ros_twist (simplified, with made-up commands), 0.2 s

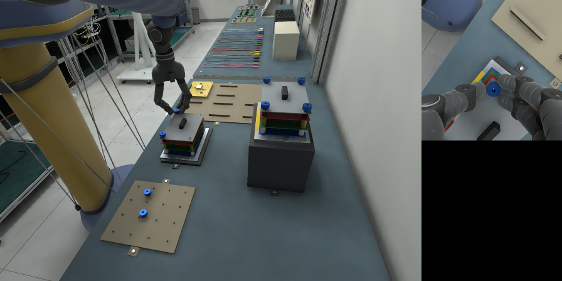R 481 -271 106, 0 0 -100, 95 31 0, 16, tips 0 -20 177, 15 18 178, -15 19 179. Base. Camera 570 -1029 538, 3 78 -62, 99 -10 -7

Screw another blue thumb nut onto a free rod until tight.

twist: {linear: {x: 0.002, y: -0.001, z: 0.006}, angular: {x: 0.01, y: 0.00, z: 1.77}}
gripper: {position: 0.016}
thumb: {thumb_x: 0.000, thumb_y: 0.000, thumb_z: 0.000}
index: {index_x: 0.000, index_y: 0.000, index_z: 0.000}
middle: {middle_x: 0.000, middle_y: 0.000, middle_z: 0.000}
cmd_vel: {linear: {x: 0.000, y: 0.000}, angular: {z: 0.00}}
